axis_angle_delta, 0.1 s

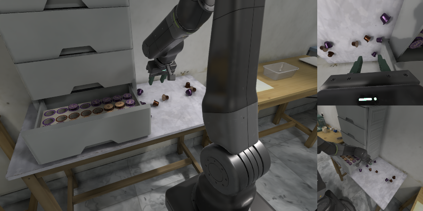R 552 -39 157, 50 0 -87, 3 100 2, 45. Base. Camera -117 287 536, 74 -37 -57, -45 -89 -1

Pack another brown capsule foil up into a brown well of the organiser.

position: 1.9 -6.0 -1.2; rotation: -0.38 -0.34 0.86 2.7
base: 0.0 0.0 0.0
